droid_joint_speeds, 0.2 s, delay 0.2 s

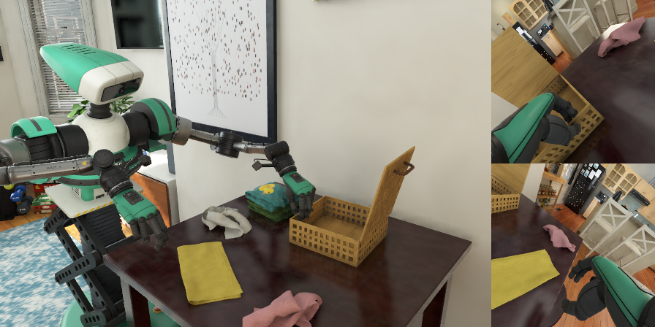R joints 114 60 -96 125 56 -69 74, 543 -144 886, 9 8 -99, 100 1 9, 40, tips 15 19 124, 23 74 125, 6 74 125, -10 40 66, -22 39 59. L joints 62 55 -39 91 58 -60 12, 660 312 811, 9 -2 -100, -98 20 -9, 0, tips 17 -41 124, 24 -57 125, 6 -54 124, -10 -43 56, -22 -42 51. Torso joints 140. Camera 1264 -603 1352, -63 71 -32, 75 66 -3

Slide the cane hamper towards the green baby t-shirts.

[0.00, 0.00, 0.00, 0.00, 0.00, 0.00, 0.00, 0.58, 0.000, 0.000, 0.000, 0.000, 0.000, 0.000, 0.000, 0.000, 0.000, 0.000, 0.000, 0.000, 0.000, 0.000, 0.000, -0.01, -0.02, -0.01, 0.06, -0.05, -0.02, 0.07, 1.00, 0.000, 0.000, 0.000, 0.000, 0.000, 0.000, 0.000, 0.000, 0.000, 0.000, 0.000, 0.000, 0.000, 0.000, 0.000, 0.000]
